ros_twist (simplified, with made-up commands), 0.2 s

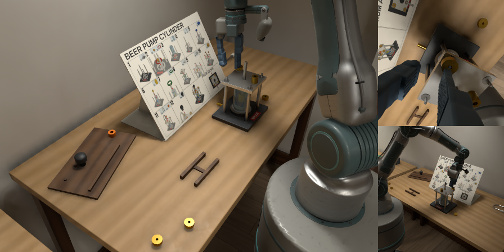R 475 -228 173, -18 11 -98, -93 -33 13, 31. Base. Camera -65 611 695, 52 -58 -62, -75 -66 0

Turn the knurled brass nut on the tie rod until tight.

twist: {linear: {x: 0.008, y: -0.045, z: -0.002}, angular: {x: 0.00, y: 0.00, z: 0.00}}
gripper: {position: 0.031}
cmd_vel: {linear: {x: 0.000, y: 0.000}, angular: {z: 0.00}}
